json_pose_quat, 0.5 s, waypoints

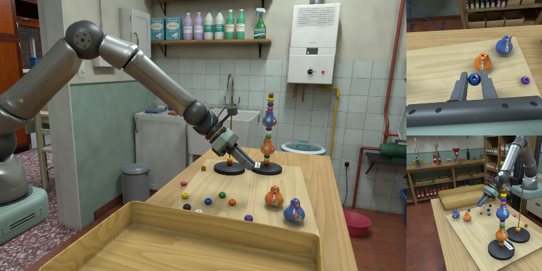R 336 -659 127, 5 -76 -64, -100 -6 0, 22. Camera -515 -803 406, 92 32 -22, 33 -94 2
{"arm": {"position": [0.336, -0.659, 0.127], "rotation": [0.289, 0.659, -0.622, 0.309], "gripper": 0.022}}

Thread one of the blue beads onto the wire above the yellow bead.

{"arm": {"position": [0.412, -0.623, 0.210], "rotation": [0.283, 0.671, -0.609, 0.313], "gripper": 0.013}}
